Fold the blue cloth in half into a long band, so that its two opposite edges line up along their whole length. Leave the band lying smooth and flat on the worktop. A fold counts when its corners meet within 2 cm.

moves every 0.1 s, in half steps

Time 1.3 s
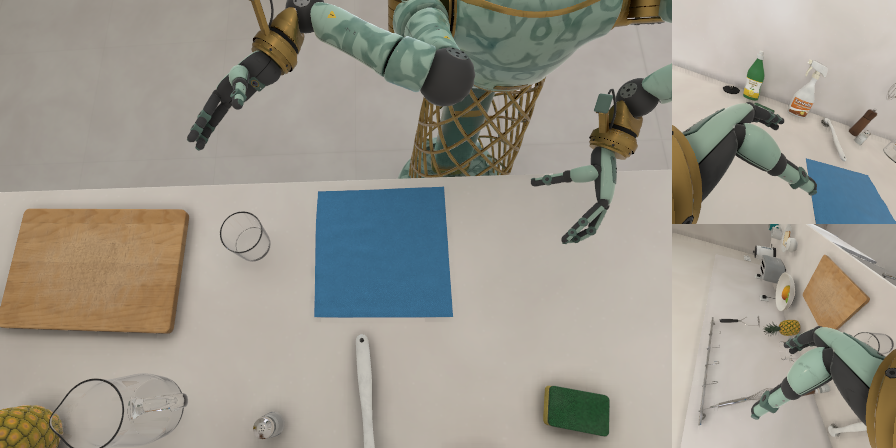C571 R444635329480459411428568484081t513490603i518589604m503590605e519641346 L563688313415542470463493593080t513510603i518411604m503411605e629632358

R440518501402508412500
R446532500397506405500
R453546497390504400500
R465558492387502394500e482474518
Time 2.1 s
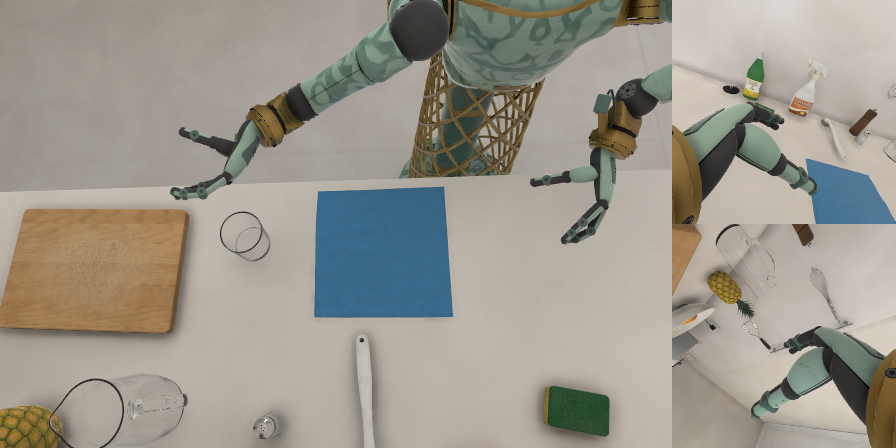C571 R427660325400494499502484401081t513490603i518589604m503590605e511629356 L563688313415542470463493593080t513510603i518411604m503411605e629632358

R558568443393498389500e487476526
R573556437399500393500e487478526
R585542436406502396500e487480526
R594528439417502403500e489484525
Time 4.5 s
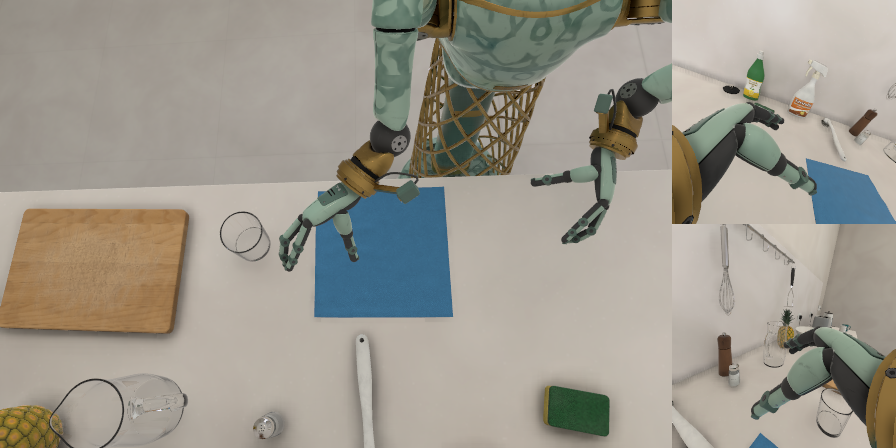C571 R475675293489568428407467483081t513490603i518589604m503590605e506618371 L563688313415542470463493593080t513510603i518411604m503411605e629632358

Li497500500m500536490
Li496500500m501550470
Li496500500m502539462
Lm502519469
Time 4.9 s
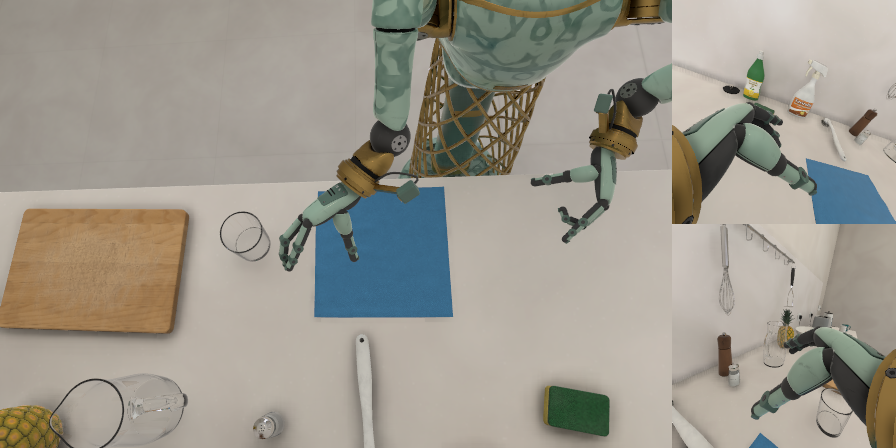C571 R475675293489568428407467483081t513490603i518589604m503590605e506618371 L563688313415542470463493593063t513510603i514411604m504459580e629632358

Lm501505485
Lm500502494
Lm500500496
hold
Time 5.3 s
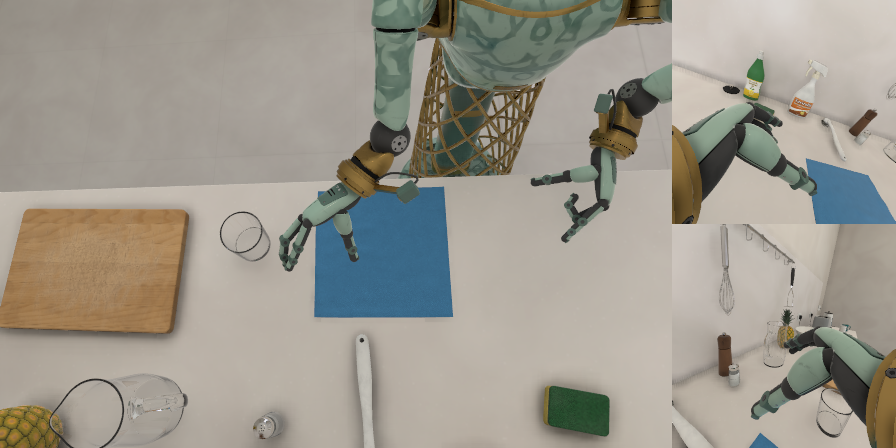C571 R475675293489568428407467483081t513490603i518589604m503590605e506618371 L563688313415542470463493593060t513511603i513412604m505464564e629632358

Ri499500500m500490501
Ri497500500m500463490
Ri496500500m501450470
Ri496500500m502461461
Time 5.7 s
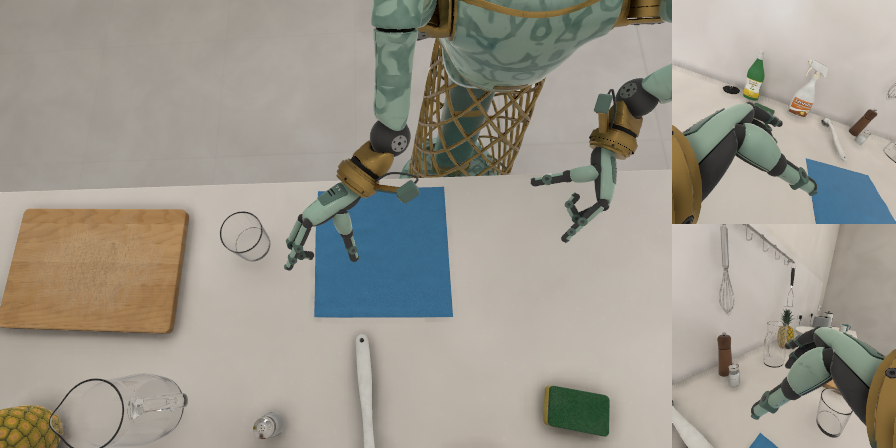C571 R475675293489568428407467483066t513490603i515589604m504546588e506618371 L563688313415542470463493593060t513511603i513412604m505463563e629632358

Rm502482469
hold
Rm500498494
Rm500499496
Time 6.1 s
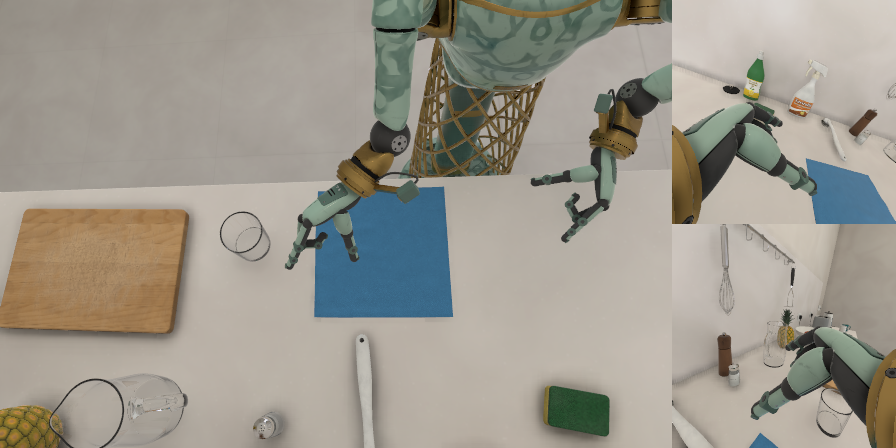C571 R475675293489568428407467483060t513489603i513588604m505536565e506618371 L563688313415542470463493593060t513511603i513412604m505463563e629632358

R500504504m500500497 L500504504
R500516504e501518494 L500516504e500518496
R500532502e503536494 L500532502e500534498
R500544502e501546492 L500544502e500546496
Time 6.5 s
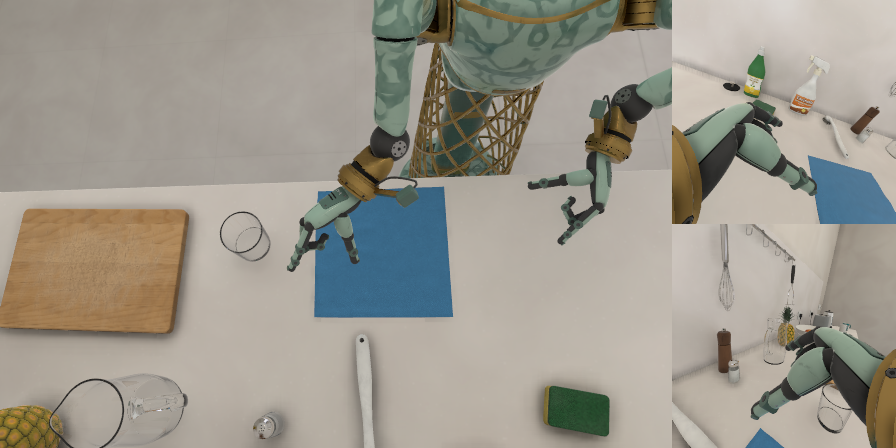C571 R475680293489568428407467483060t513489603i513588604m505537562e506622370 L563693314415542470463493593060t513511603i513412604m505463563e628635358

R500548502e499548490 L500548502e499548492
R500546502e499546490 L500546502e499548494
R500536504e502542496 L502538504e500540500
R500522504e504534502 L502522504e501528508
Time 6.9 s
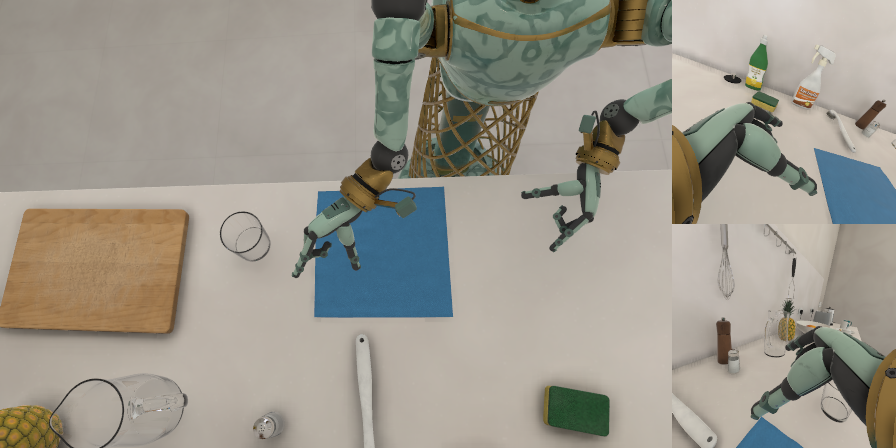C571 R475690293489568428407467483060t513489603i513588604m505537562e505632370 L563703313415542470463493593060t513511603i513412604m505463563e628645357

hold
hold
hold
hold
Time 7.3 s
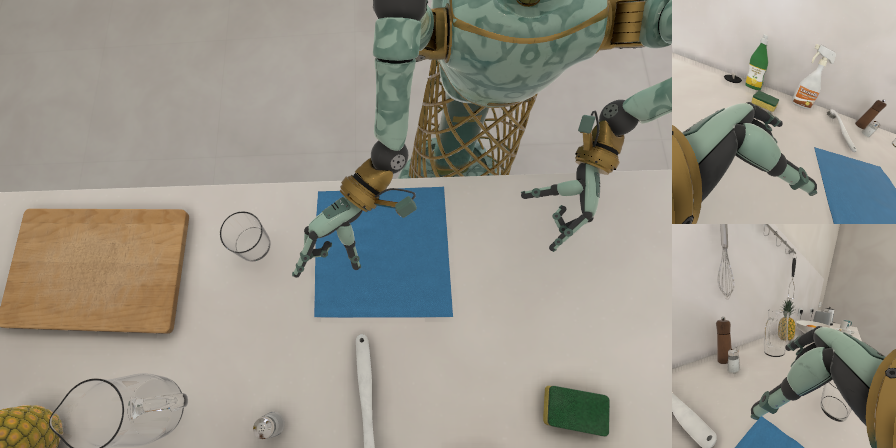C571 R475690293489568427407467483060t513489603i513588604m505537562e506633370 L563703314415542469463493593060t513511603i513412604m505463563e629646358

hold
Le509512495
Le529530491
L500500504e541546487
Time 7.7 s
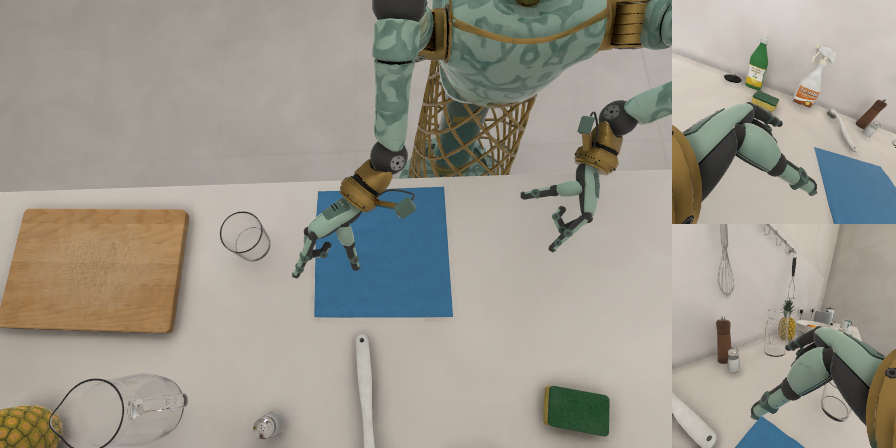C571 R474690293489568428407467483060t513489603i513588604m505537562e506633370 L563703314415542469463493593060t513511603i513412604m505463563e632649358

Le541554487
Le537556490
Le533556490
Le531556492
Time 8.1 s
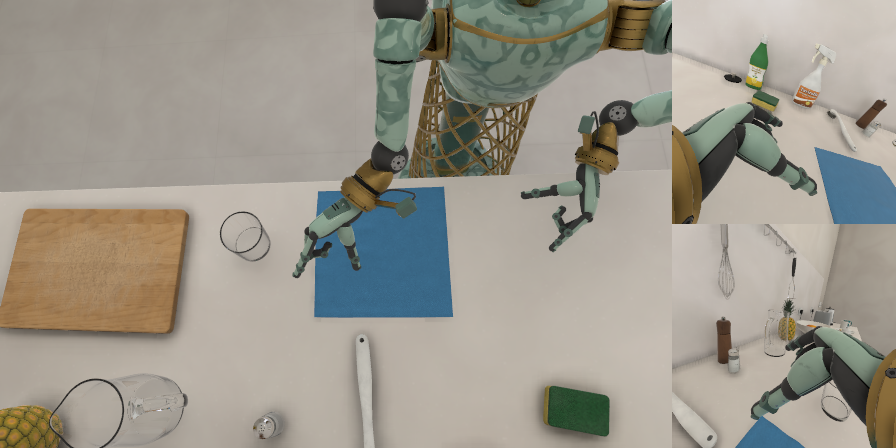C571 R475690293489568428407467483060t513489603i513588604m505537562e506633370 L563703314415542469463493593060t513511603i513412604m505463563e640661355

R500500504 Le523556493
Le517558494
Le516556496
Rt500502501i500497501 L500500502t500498501i500503501e514552498
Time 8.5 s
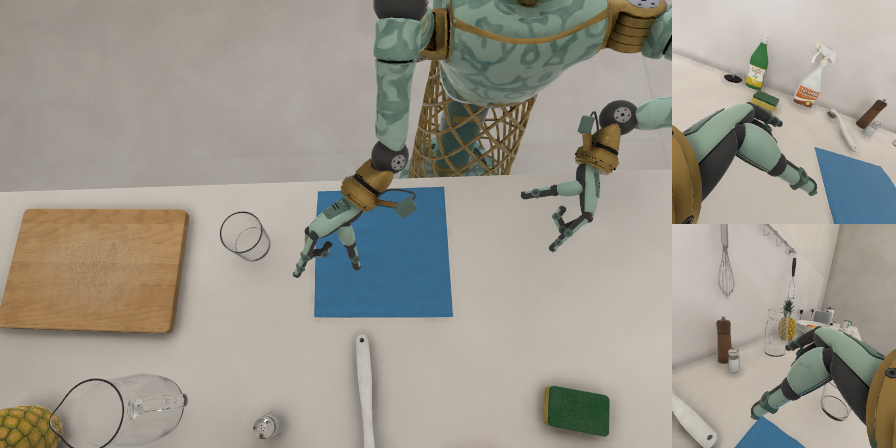C571 R475690293489568428407467483060t513489603i513588604m505537562e506633371 L563703314415543470463493593060t513511603i513412604m505463563e645673354

R498504500502496498500t500510501i500489501 L492500497502498496500t500490501i500511501e492530487
R496512496506490495500t500512501i500488501 L481502490503496492500t500488501i500512501
R489526491509484493500t500512501i500489500 L461506476504492485500t500488501i500511500
R485536488511480491500t500509500i500490499 L441508462508490481500t500491500i500510499
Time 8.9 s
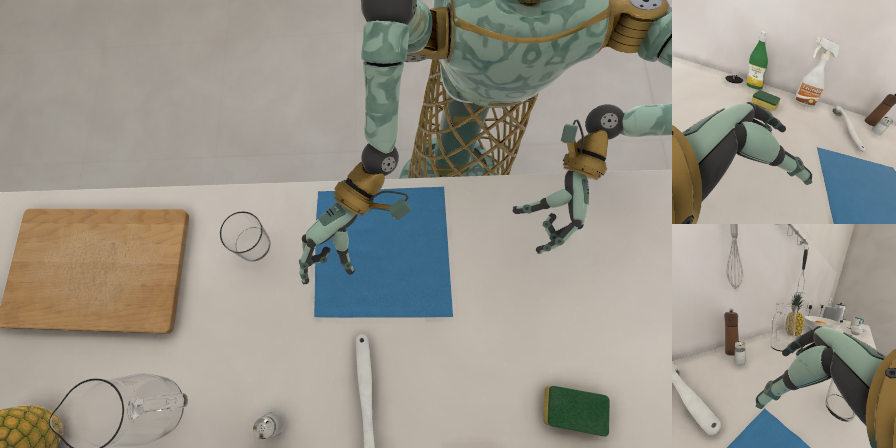C571 R474694291499572431408472473041t513502606i513574606m505537562e501634370 L558704309420551467459493591040t513498606i513426606m505463563e638675349

R482546486511478491500t500505499i500490500 L427510456508490479500t500495499i500510500
R485552488513478490500t500503498i500495500 L422514452508488479500t500497498i500505500
R489554489513478489500t500508499i500496500 L422518450508488479500t500492499i500504500
R493552493511478489500t500504500i500494499 L424520450508490479500t500496500i500506499
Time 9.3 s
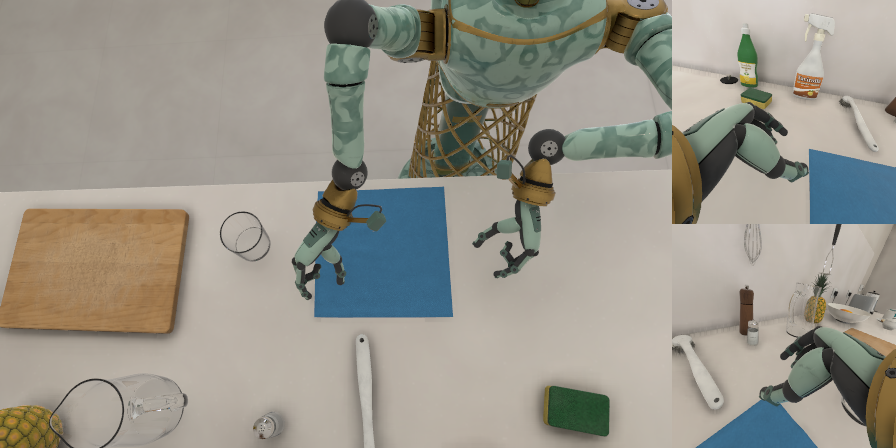C571 R471706288516578439412484456030t513509604i513566605m505537562e490640368 L540709298433565465450495587030t513491604i513434605m505463563e615670340

R497552494511478491500t500501500i500498500 L428524452508488479500t500499500i500502500
R500552496513476490500t500501500i500499500 L433528455508488481500t500499500i500501500
R498544498513478490500t501513498i501489498m500500499 L446532464508490481500t501487498i501511498m500500498
R498536500511478491500t500502500i500501500m499500500 L461534472508490481500t500499500i500499500m500500499
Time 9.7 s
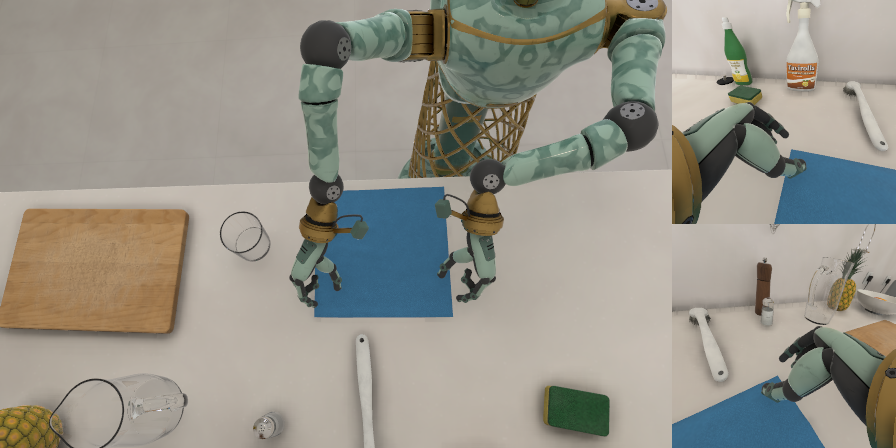C571 R470717287532581451420495440020t513515604i513559604m505537562e480648366 L526716288447578465442497582020t513485604i513441604m505463562e590673341

R502524502509482493500t500502500m500500501 L478530484504492483500t500498500m500501500
R502514504508488495500m500500501 L494522497503494490500m500500501
R504506504 L504510502501496494500
R504500504
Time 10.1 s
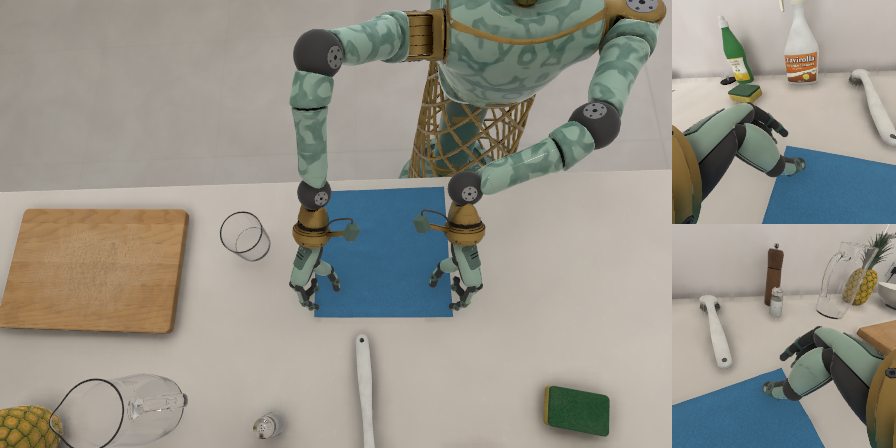C571 R470720287538582457425500434024t513514604i513565605m505537563e477651365 L523720287455582465439500579024t513486604i513435605m505463562e580677345

hold
hold
L502500504
hold
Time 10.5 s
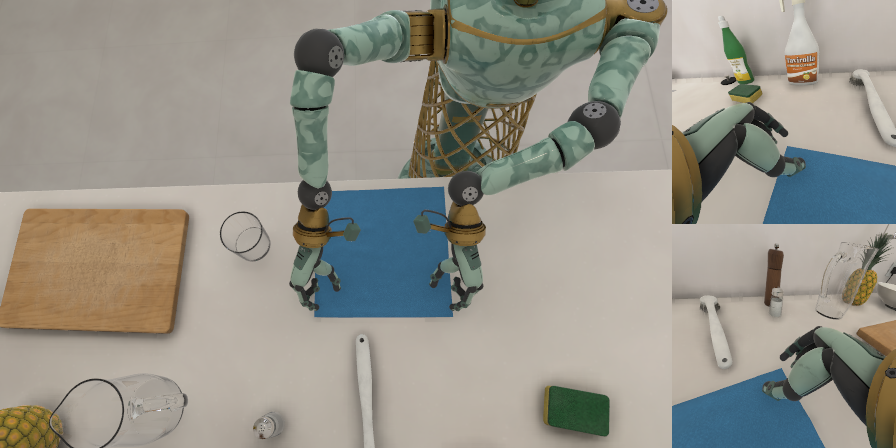C571 R470720287538582457425500434024t513514604i513565605m505537563e477651365 L523720287455582465439500579024t513486604i513435605m505463562e580678345

hold
R504498502
hold
hold
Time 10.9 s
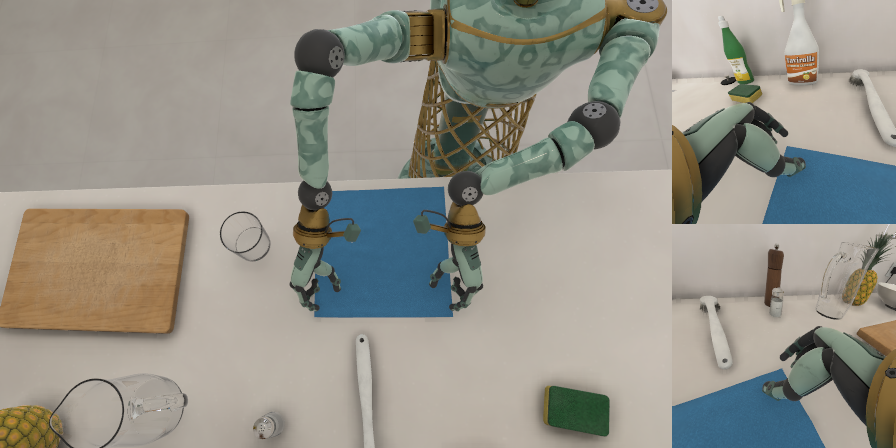C571 R471720287538582457425500434024t513514604i513565605m505537563e478651365 L524720287455582465439500579024t513486604i513435605m505463562e580678345

hold
R500514502 L502516504
R500532500 L502532502
R498542500 L502542500
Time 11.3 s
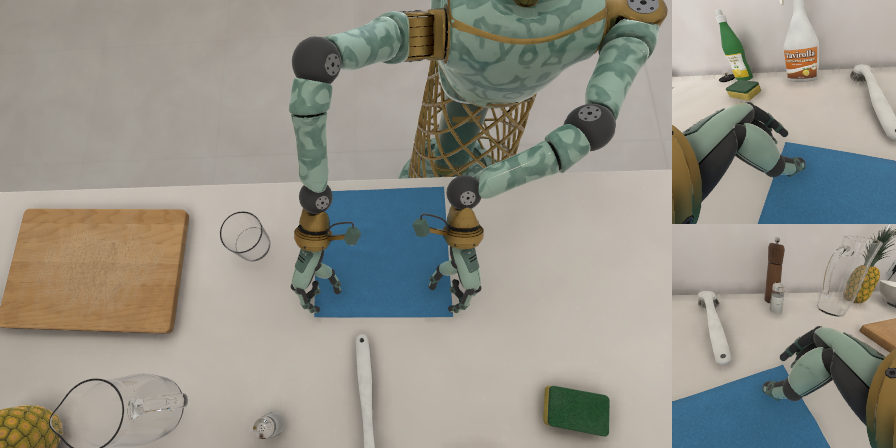C571 R470725286538582457425500434024t513514604i513565605m505537563e476654364 L523725286455582465439500579024t513486604i513435605m505463562e579680345

R498544500e493526489 L502544502e489542505
R500534502e487536489 L504534504e492540503
R504520504 L506520503e492530505
R503510506 L505510506
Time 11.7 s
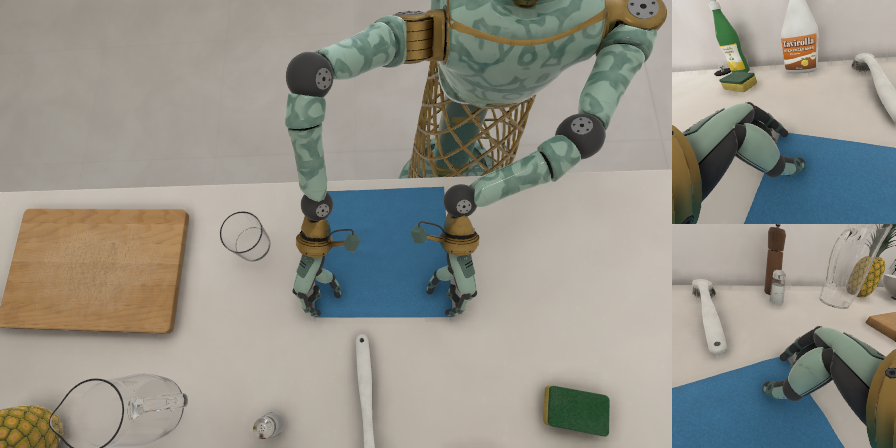C571 R470731286538582457425500434024t514514604i513565605m505537563e473660363 L523731286455582465439500579024t513486604i513435605m505463562e579687345

R503506506500498500500 L505506508
L505506506
R502506502t498498500 Lt498501500i499500500
Ri499499500
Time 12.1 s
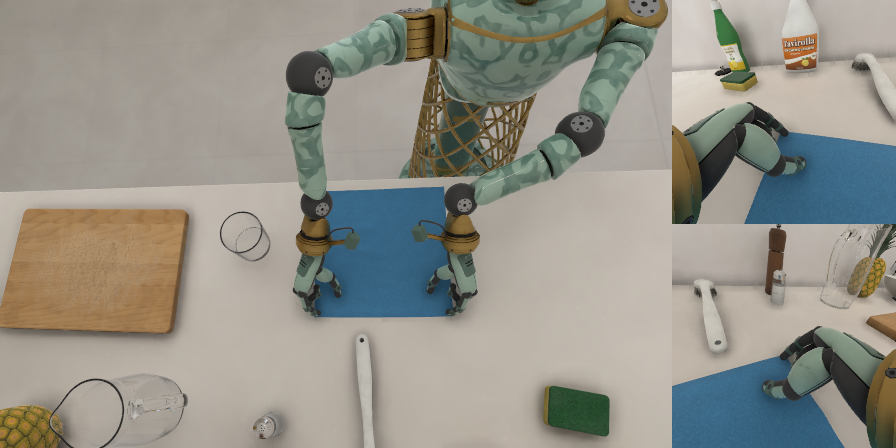C571 R470731286538582457425499433024t514515604i513566605m505537563e472661363 L523732286455582465439501579024t515486604i514435605m505463562e578687345

Rt497498500 Lt497501500
Rt498503500i499496500 Lt498496500i499503500
Rt498504500i499495500 Li499504500
L500504504
Rt499504500 Lt498495500i499505500
Rt499504500i500495500
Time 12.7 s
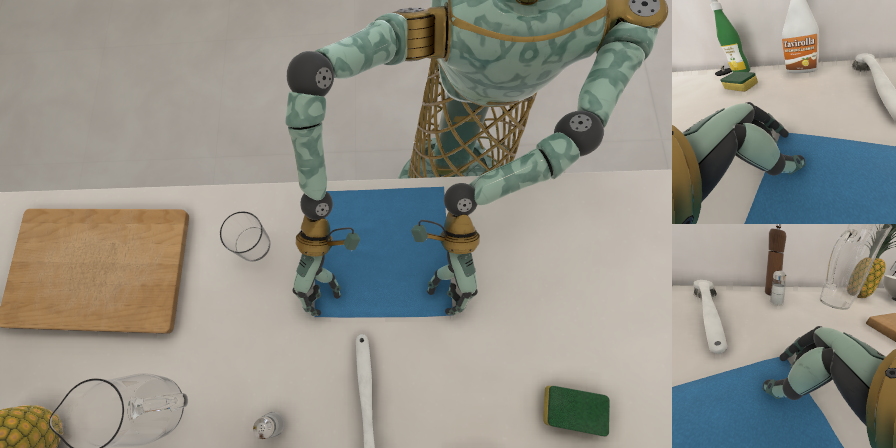C571 R470731286538582457425499434022t514517604i513564606m505537563e472662363 L523731286455582465439501579020t514483605i513437606m505463562e578688346

Rt499504500 Lt499496500i500505500
Rt499504500i500499500 Lt499495500i500506500
Rt499504500 Li500506500
Rt498504500 Lt498495500i499507500
Rt498504500 Lt498495500i499507500
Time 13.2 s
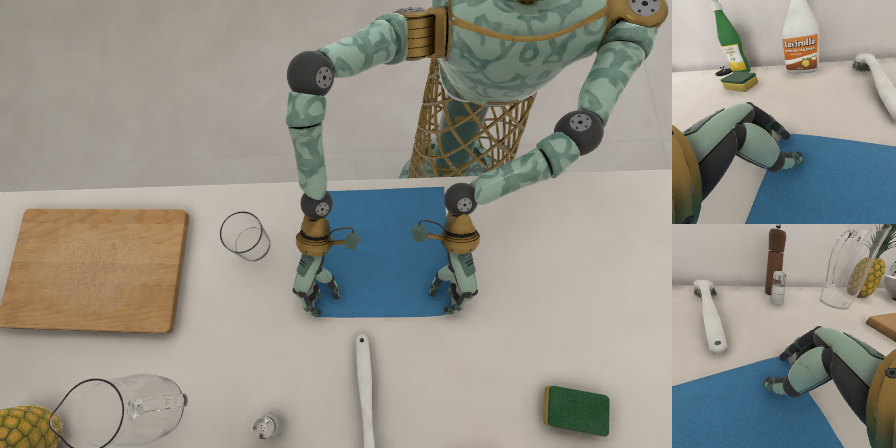C571 R470731286538582457425499433019t514520605i513565606m505537563e472662363 L523731286455582465439501579014t514478605i513440606m505463562e578688346

Rt498505500i499499500 L500506504t499495500i500508499
Rt498505500 Lt499495500i500510499
Rt498506500 Lt499495500i500510499
Rt498506499 Lt498494499
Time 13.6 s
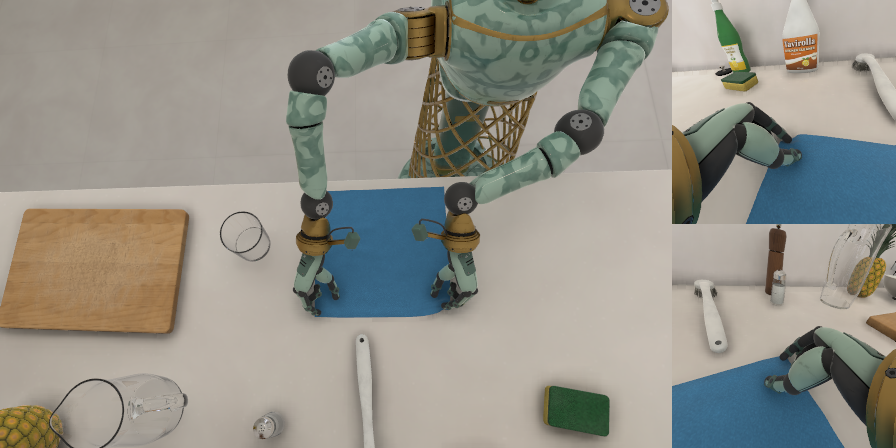C571 R470731286538582457425500433017t514522605i513566606m505537563e472662363 L523731287455582465439501579005t514474605i513449606m505463562e578688346

Rt498507499 Lt500486496i502513496m500500499
Rt498507499 Lt501475490i504522490m500500497
Lt501476489i504522489
Rt498505500 Lt500482492i503516492m500500497
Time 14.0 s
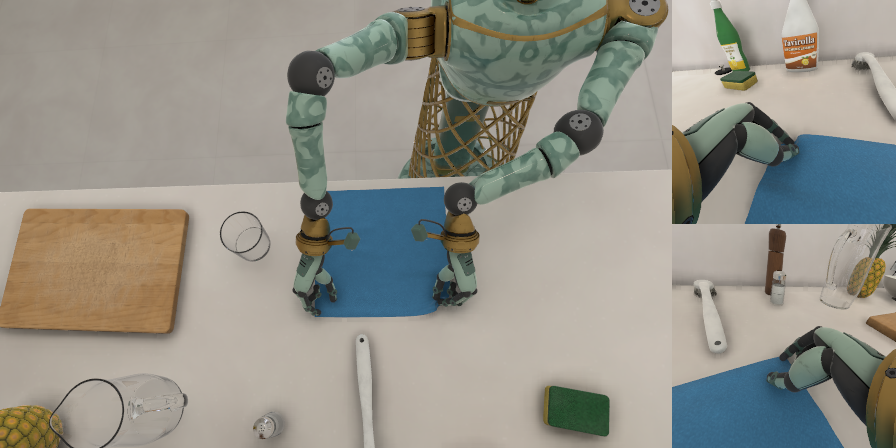C571 R470731286538582457425499434011t514528605i513565606m505537563e472662363 L523732287455582465439500579000t515468604i515456604m505463560e578688346

Rt499506498i500491499m500500499 Lt500485494i502513494m500500497
Rt500518493i502478495m500500497 Lt499487495i501511495
Rt502529485i504467488 Lt499490496i501509496m500500497
Rt503526485i504469486m500500497 Lt499492498i501506498
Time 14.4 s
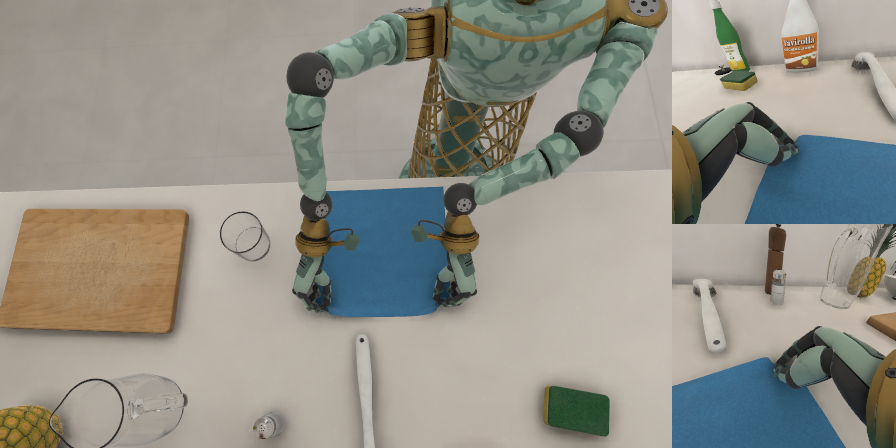C571 R469732286538582457425499433000t514539601i514551603m505537560e472662363 L523732286455582465439500579000t515468604i514456604m505463557e578688346

Rt503521488i504477489m500500497 Lt499494498i501505498m500500498
Rt503521488i504477489 Lt499495499i501504499m500500498
Rt503521488m500500497 L500504504t498496499i500503499e496514504
R505504506t504522487i505476488 L501504506t498497499i500502499
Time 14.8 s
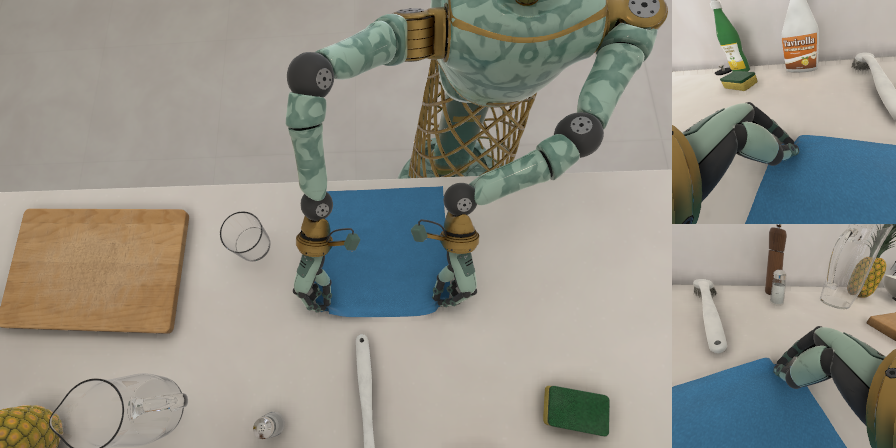C571 R470732286538582457425499434000t513540601i513552604m505537557e472662363 L523732286455582465439500579000t515467604i514455605m505463554e578688345

Ri505475488m500500497 L499504506t498498500i500501500m500500501
Lt498499500i500501500m500500503
Rm500500498 L499504508i500501500
R504504504t504522487m500501498 Lm500500503e496512504
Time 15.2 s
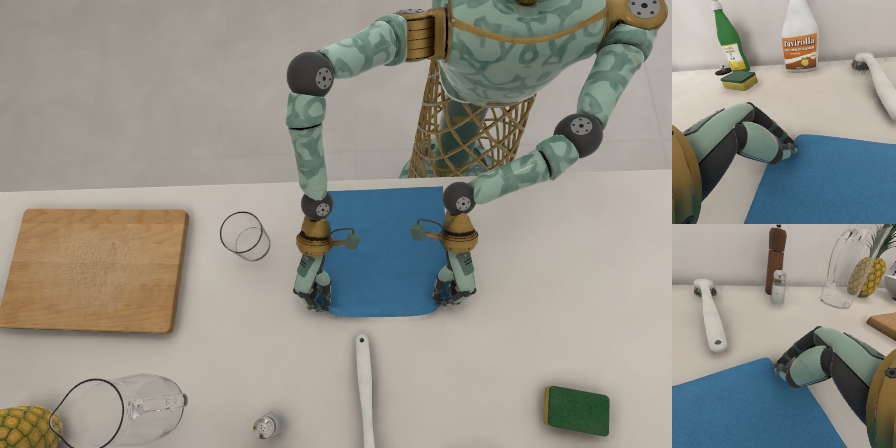C571 R470732286538582457425499434000t513540601i513552604m505537554e472662363 L523732287455582465439501579000t514466604i514454605m505463557e578689346

L499504508m500500503
R505504506 L499504508t499501500i500501500
Ri505474487 Lm500500502e494514505
Rt504523487 L499504508
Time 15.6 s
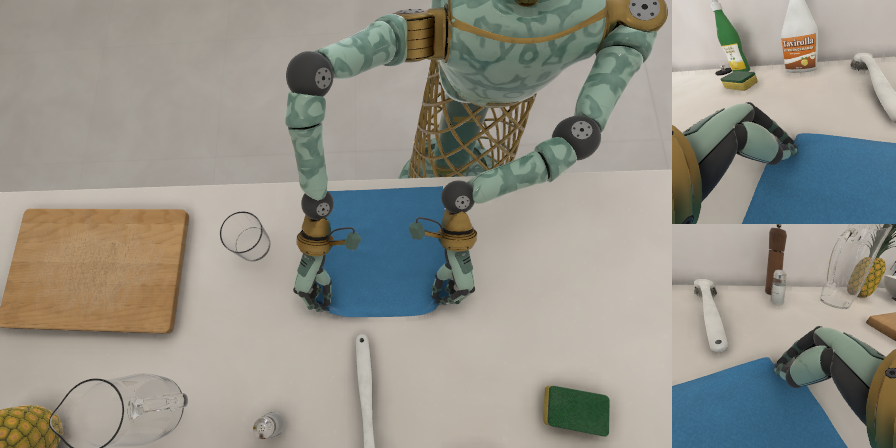C571 R470732286538582457425499434000t514540601i513552604m505538553e472661363 L522732287455582465439500579000t514466604i514454606m505463560e578691346

Lm500500501
R504504504 L499504506e495512507
R504504504 L499504506m500500501e493516507
hold
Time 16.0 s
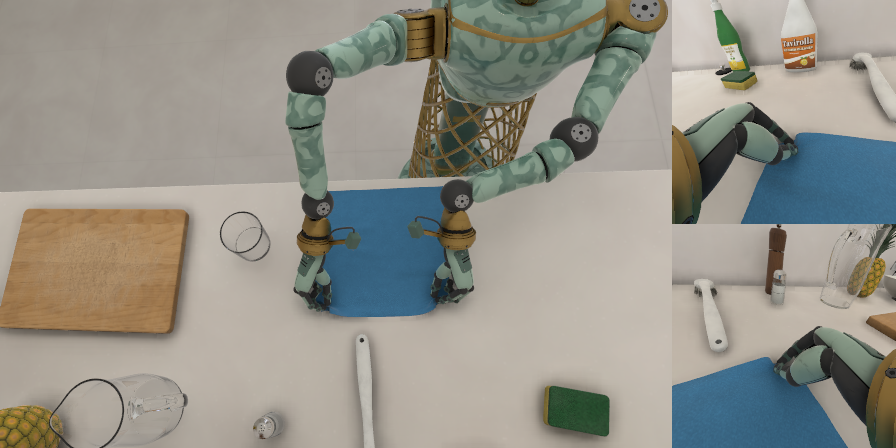C571 R470732286538582457425499434000t514541602i514553604m505538553e472661363 L522732288455582465439501579000t514466604i514454606m505463561e578693346

L501504506
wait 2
Rt503520488i504475488 Lt499499500i500502499
Rt502516492i503480492 Lt499495499i501506498m500500499
R504504504t501512494i502483494 Lt500491497i502510496m500500497
Rt501510495i502486495 Li502510496
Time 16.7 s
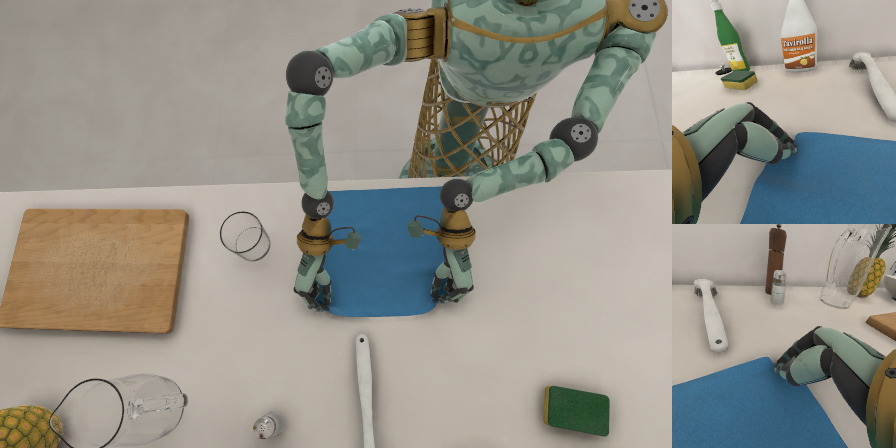C571 R470731286538582457425499434000t513541602i513553604m505538553e472661363 L522732288455582465439500579000t514465604i514457605m505463560e578693346

Rt501508496i502487496 Lt500492497m500500497
Rt501507497i502489496 Li501508497m500500497
Rt500506498i501490497
Lm500500497
Rt500505498i501491497
R504502504i501492498 L502502504m500500498
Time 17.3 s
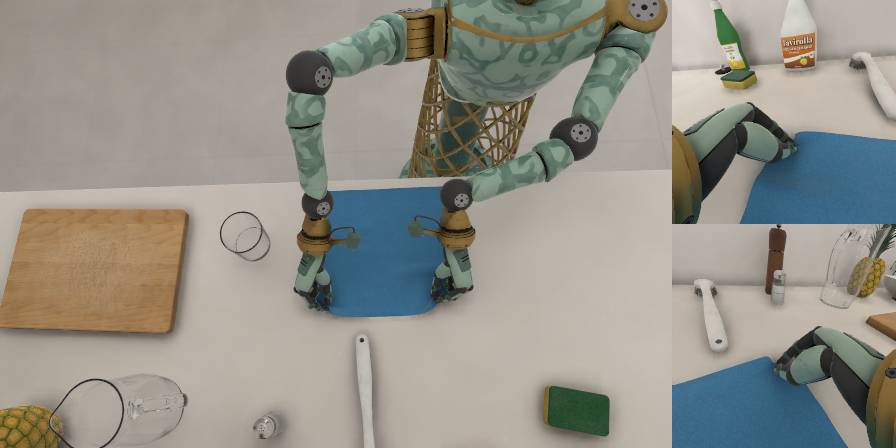C571 R470731286538582457425499434000t514540602i514553605m505538553e472661363 L522732288455582465439500579000t514465604i514457605m505463555e578693346

R503494508 L503492506m500499498
R503480512 L501480512i501509496
R502466518t500503499i500494498 L502466520t500493498i501507497
R503462524t499500500i500497499 L505462526t500492497i501509497
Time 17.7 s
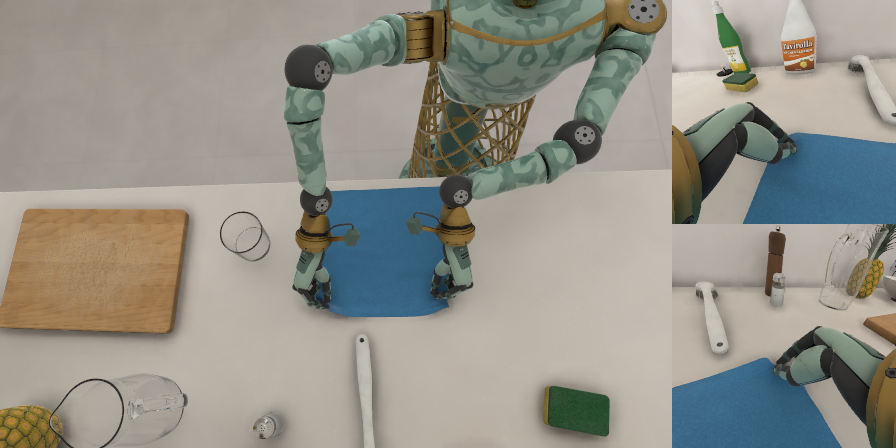C571 R470728288538582457425500433000t513540602i513552605m505538553e473657366 L521728290455582465439500579000t514465604i514457605m505462553e580691345

R504474518t500499501i500498500m500500501 L506476519
Rm500499502 L505492509i502509496
Lt501491497i502510496
Rt500502499i500498499m500500502
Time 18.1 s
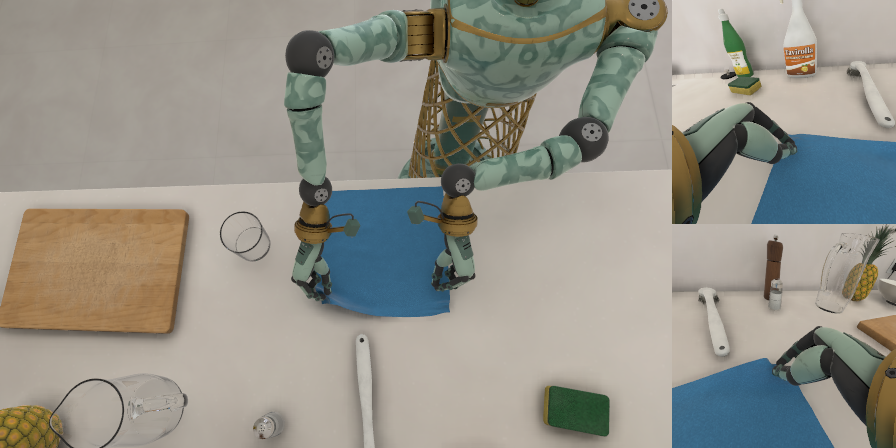C571 R470725290538582457425500433000t513538603i513552605m505537554e473655367 L522725292455582465439500579000t513465604i515457605m505462553e580689344

Li501509497
Ri500498499 Lt500498499i500502499
Rt500502500m500500501 Lt500499499m500500501
Lt500503500i500498500m500501502
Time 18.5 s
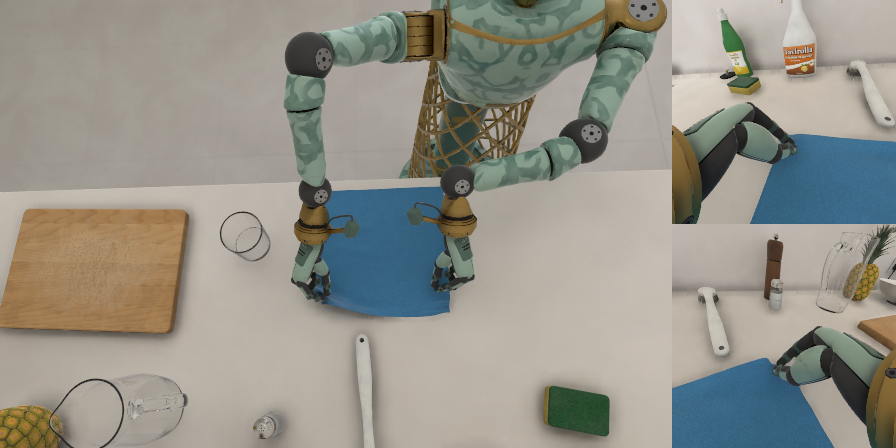C571 R470725290538582457425500433000t513539603i513552604m505537555e473655367 L521725292455582465439500579000t513466604i514456605m505462553e580689344

Lt499513501i499487502m500501504
L504502500t500522501i499478501m500501507
L504502498t500521500i499478500m500500504
L504502500
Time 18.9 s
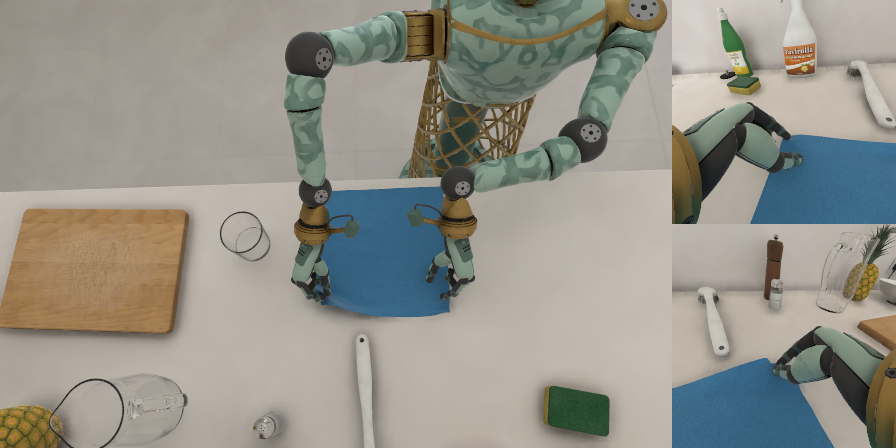C571 R470725290538582457425500433000t513539604i513552604m505537556e473655367 L521725291455582465439500579020t513483605i513438606m505463559e580690344

L506502499m500500503
L506502499
L506502497
L504502500i500501499
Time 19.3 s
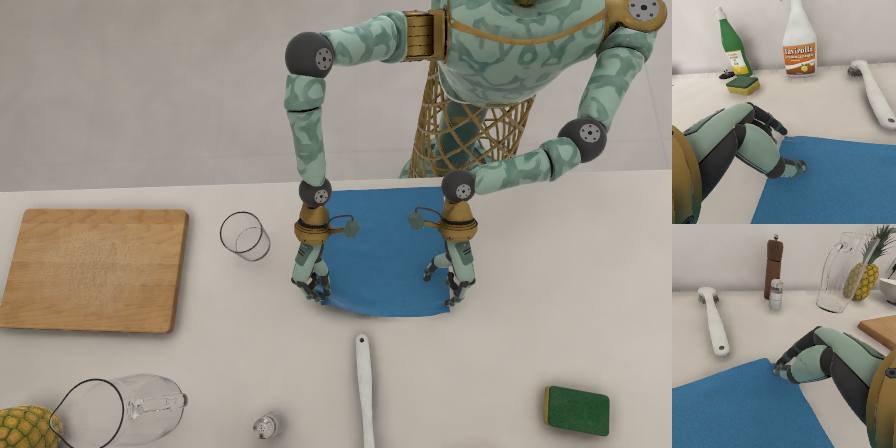C571 R470725290538582457425500433000t513539604i513552604m505537556e473655367 L522726290455582465439500579029t513489604i513431606m505463562e580690345

L504502500
L504502502498500500500i500501500
L504500504t500499500
hold
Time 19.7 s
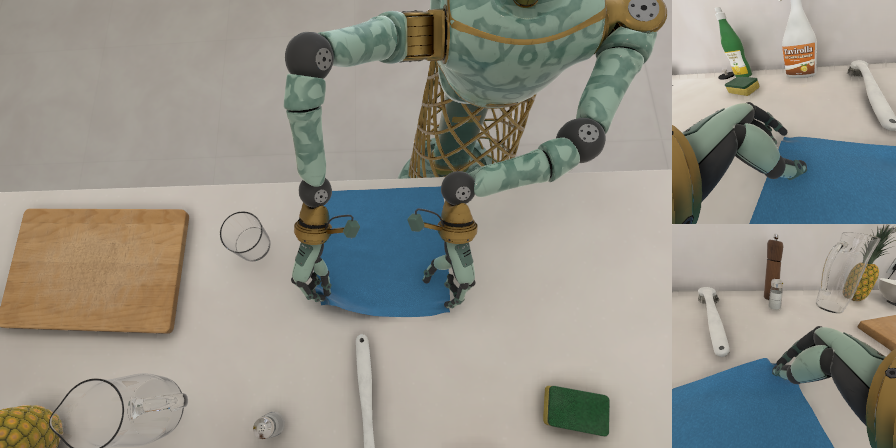C571 R470725290538582457425500433000t513539604i513552604m505537556e473655367 L522726289455582465439501579028t513489604i513433605m505463562e580690345

hold
L504500504
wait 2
L504504504
L506510503
L506514503
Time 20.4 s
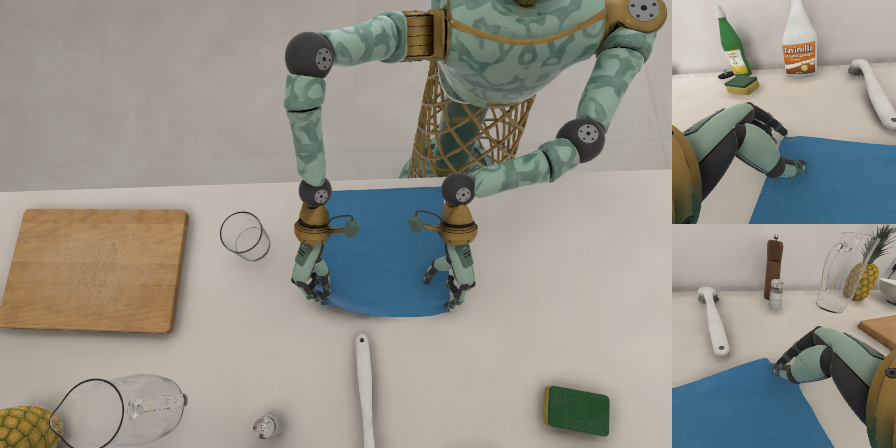C571 R470725290538582457425500433000t513539604i513552604m505537556e473655367 L522727289455582465439501579028t513489604i513433605m505463562e580691345

L506516503
L504516504
L504514504
L505512506
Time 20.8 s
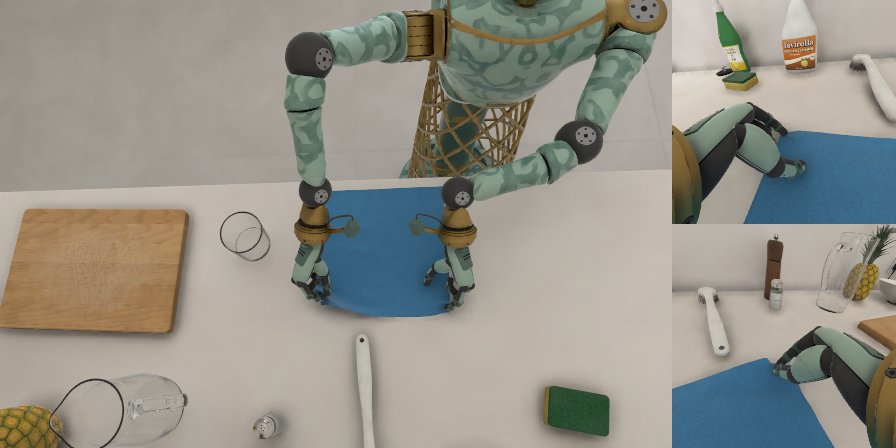C571 R470725290538582457425500433000t513539604i513552604m505537556e473655367 L522731289455582465439501579028t513489604i513433605m505463562e580692345

L505508506
hold
hold
L500506504t498499501i499501500
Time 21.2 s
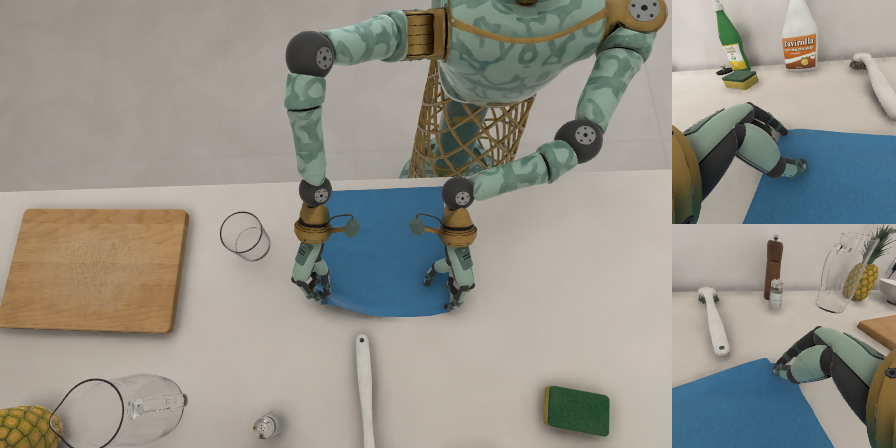C571 R470725290538582457425500433000t513539604i513552604m505537556e473655367 L522732289455582464439501579028t514488604i513433606m505463562e580693345

L499508506t498496501i499510500
L499508508t498496500
L497508508t498496500i499505500
Lt498495499i500507499
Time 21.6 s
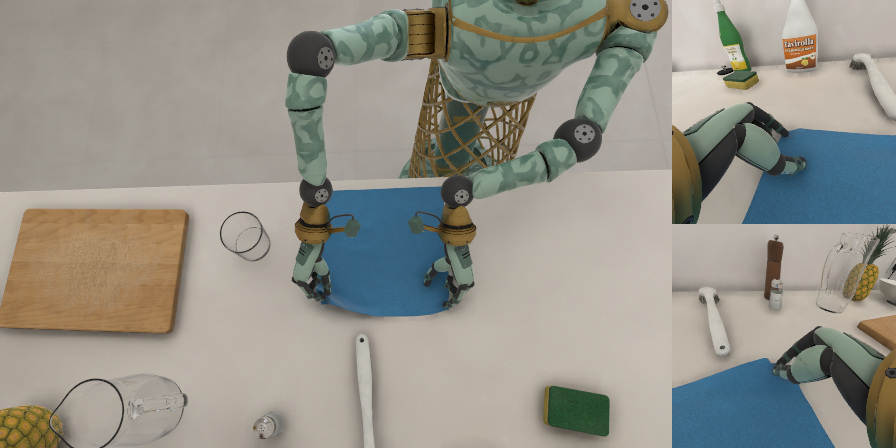C571 R470725290538582457425500433000t513539604i513552604m505537556e473655367 L522731290455582464439501579024t515486605i513435606m505463562e579693346

L497508508
Lt498496500
Lt498496500
hold
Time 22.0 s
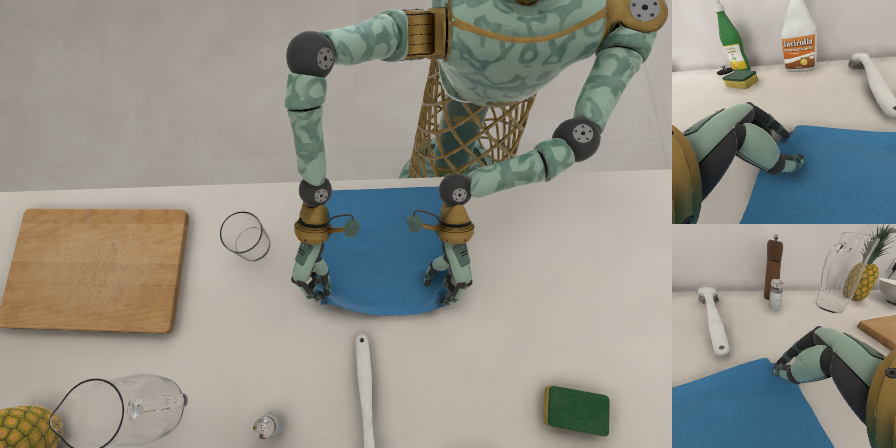C571 R470725290538582457425500433000t513539604i513552604m505537556e473655367 L521732290455582464439501579018t515482604i513439605m505463562e579693346

Lt499495499i500506499
Lt500483495i502518495m500500498
Lt501471490i504529489m500500497
L500506504t501471488i504528487
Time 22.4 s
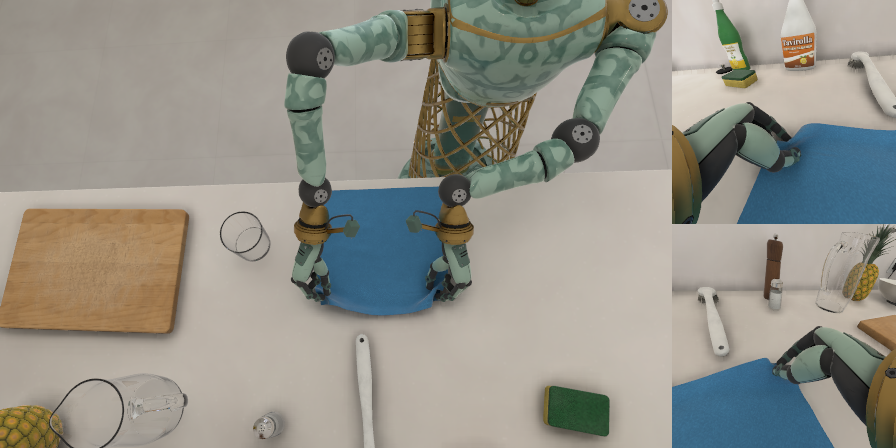C571 R470725290538582457425500433000t513539604i513552604m505537556e473655367 L521732290455582465439501579000t516468601i515455601m506463560e579693346

L501502508t501479491i503518491m500500497
L501500510
L501500510t501479490i504519490m500500497
L499502510t501478489i504521489
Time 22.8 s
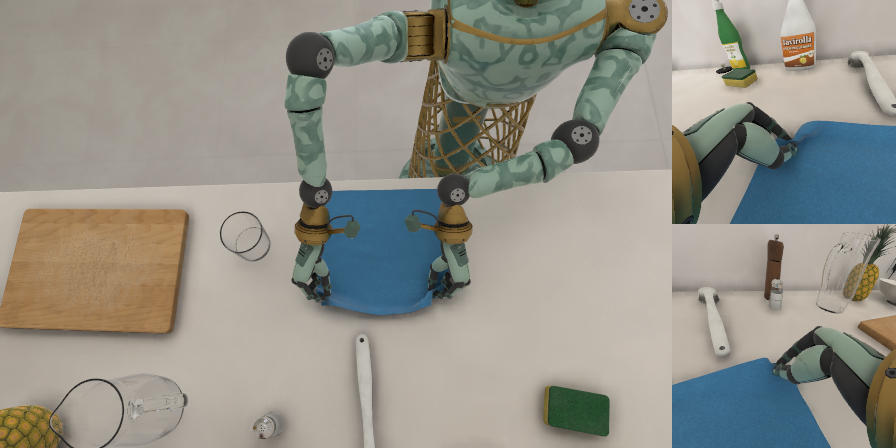C571 R470725289538582457425500433000t513539604i513552604m505537556e473655367 L521732291455582465439501579000t515466602i515455602m506463557e579693346

L499502510t501477488i504522488m500500497
L501502508
Lt501476488i505523487m500500498
L502502504i505524487m500499498
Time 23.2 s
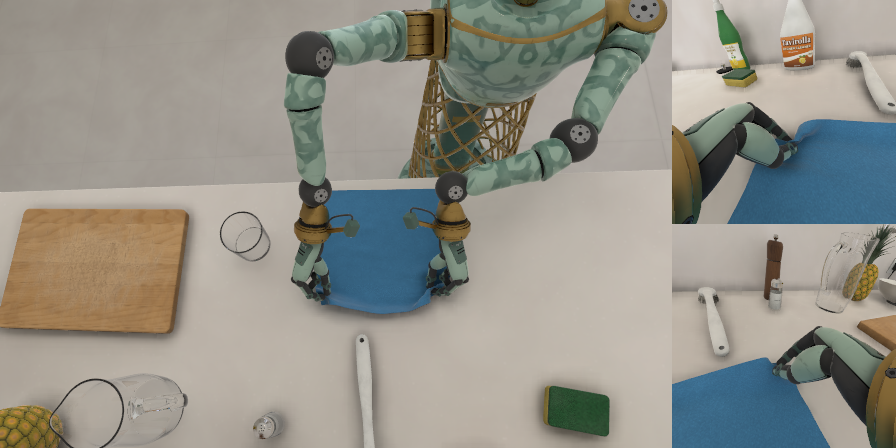C571 R470725290538582457425500433000t513539604i513552604m505537556e473655367 L520732292455582464439501579000t515466602i514455603m506463554e578693346

L502502504500500500500
hold
Lt501476488i505523487
Lt501477489i505522488
Lt500478490i504521489
Lt500480491i504519490
Lt500482492i504517492
Lt500484493i503515493
Lt499487495i502513495
Lt499488495i502512495
Lt499489496i502511496
Lt499489496i502509496
Lt498490497i501508497
Lt498491497i501507497
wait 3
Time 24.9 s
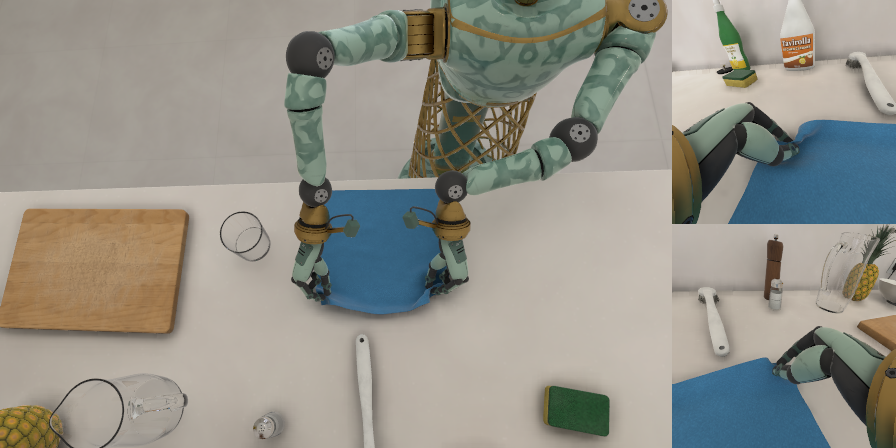C571 R470725290538582457425500433000t513539604i513552604m505537556e473655367 L520732292455582464439501579000t516467604i514456604m506462553e578693346

L503492508
L504480514e500496498
L504468520t498493498i501506498e506494497
L505462524t498496499i501503499
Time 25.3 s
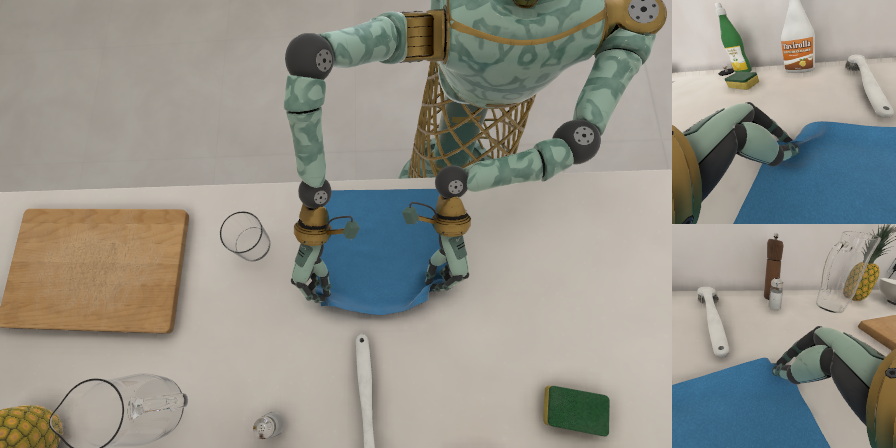C571 R470725289538582457425500433000t513539604i513552604m505537556e473655367 L520728294455582465439501579000t516467604i514456604m506462553e579692345

L506476517t497498499i500502499m500500501
L505492509m500501502
Lt498497499
Lm500500502
